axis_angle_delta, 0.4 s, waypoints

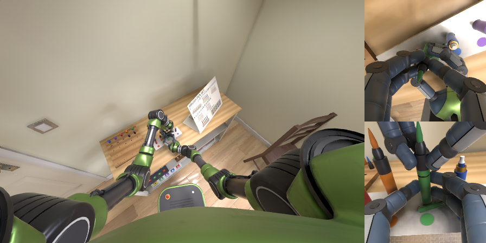R 544 49 66, 88 46 -10, 46 -89 0, 8, tips 0 -13 145, 12 11 145, -12 12 145. L 546 46 109, 3 16 -99, -9 -98 -16, 4, tips 0 12 144, 12 -9 145, -12 -11 146. Base. Camera 104 -10 939, 53 -8 -84, -15 -99 0

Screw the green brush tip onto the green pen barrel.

right position: -0.2 0.0 0.0; rotation: 0.82 -0.36 0.45 0.1; gripper: 0.0; thumb: 0.0 2.1 -0.9; index: 0.0 -1.8 -0.9; middle: 0.0 -2.1 -1.0
left position: -0.2 0.0 0.1; rotation: 0.00 0.04 -1.00 42.0; gripper: 0.0; thumb: 0.0 -0.1 -0.1; index: 0.0 0.1 -0.1; middle: 0.0 0.1 0.0
base: 0.0 0.0 0.0
